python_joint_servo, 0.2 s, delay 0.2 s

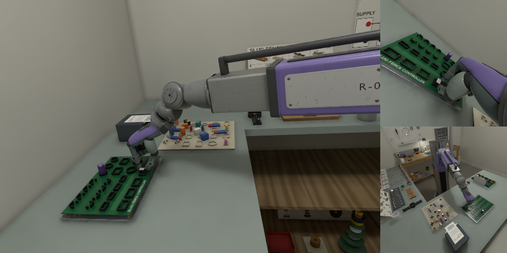R joints 8 83 106 18 -47 -26, 740 -34 38, 4 4 -100, 98 19 5, 0, tips 15 39 121, 16 62 122, 7 33 70, -8 29 64, -17 31 57. Torso joints 649. Base. Camera 381 432 376, 37 -85 -38, -93 -36 -10
arm.servo_j([0.134, 1.455, 0.106, 0.316, -0.818, -0.461])
arm.gripper.move(0.000)
arm.move_thumb(0.015, 0.039, 0.121)
arm.move_index(0.016, 0.062, 0.122)
arm.move_middle(0.007, 0.033, 0.070)
arm.move_ring(-0.008, 0.029, 0.064)
arm.move_little(-0.017, 0.031, 0.057)
torso.move(0.649)
base.move(0.000, 0.000, 0.000)

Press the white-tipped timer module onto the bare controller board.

arm.servo_j([0.132, 1.463, 0.108, 0.309, -0.831, -0.454])
arm.move_thumb(0.015, 0.038, 0.120)
arm.move_index(0.015, 0.062, 0.122)
arm.move_middle(0.007, 0.033, 0.069)
arm.move_ring(-0.008, 0.028, 0.064)
arm.move_little(-0.016, 0.031, 0.057)
torso.move(0.648)
